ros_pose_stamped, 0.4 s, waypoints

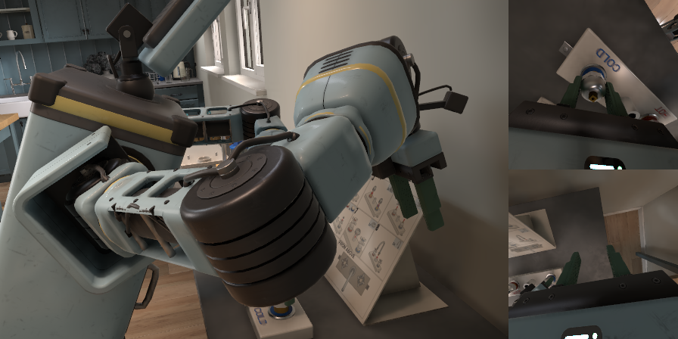R 464 -359 316, 29 -7 -95, 1 -100 8, 48. L 325 -109 72, 1 0 -100, -46 89 0, 41. Base. Camera 118 -865 570, 22 93 -29, 97 -25 -7
right_pose: {position: {x: 0.4642, y: -0.3595, z: 0.3155}, orientation: {x: 0.988, y: 0.012, z: 0.147, w: 0.039}}
right_gripper: {position: 0.0476}
left_pose: {position: {x: 0.3255, y: -0.1091, z: 0.0718}, orientation: {x: -0.237, y: 0.972, z: 0.001, w: 0.003}}
left_gripper: {position: 0.0411}
base: {forward: 0.0000, left: 0.0000, turn_left: 0.000}

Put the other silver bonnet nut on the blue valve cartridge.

left_pose: {position: {x: 0.3251, y: -0.1094, z: 0.0672}, orientation: {x: -0.181, y: 0.983, z: 0.000, w: 0.003}}
left_gripper: {position: 0.0310}
base: {forward: 0.0000, left: 0.0001, turn_left: 0.000}
